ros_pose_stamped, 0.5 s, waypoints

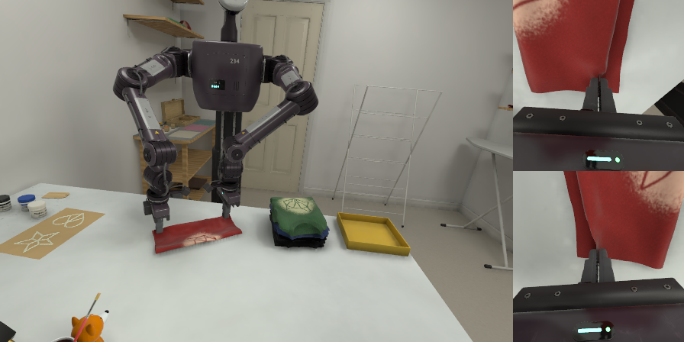R 493 -176 34, -15 -8 -99, 86 49 -17, 2. L 370 39 33, -15 -8 -99, -85 -49 17, 2. Base. Camera 1273 117 548, -94 3 -34, 1 100 7
right_pose: {position: {x: 0.4929, y: -0.1756, z: 0.0336}, orientation: {x: -0.501, y: -0.861, z: 0.074, w: 0.042}}
right_gripper: {position: 0.0022}
left_pose: {position: {x: 0.3702, y: 0.0394, z: 0.0329}, orientation: {x: 0.862, y: -0.500, z: -0.043, w: 0.073}}
left_gripper: {position: 0.0020}
base: {forward: 0.0000, left: 0.0000, turn_left: 0.000}

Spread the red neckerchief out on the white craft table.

right_pose: {position: {x: 0.4891, y: -0.1782, z: 0.0314}, orientation: {x: -0.501, y: -0.861, z: 0.077, w: 0.044}}
right_gripper: {position: 0.0122}
left_pose: {position: {x: 0.3657, y: 0.0375, z: 0.0315}, orientation: {x: 0.862, y: -0.499, z: -0.046, w: 0.076}}
left_gripper: {position: 0.0130}
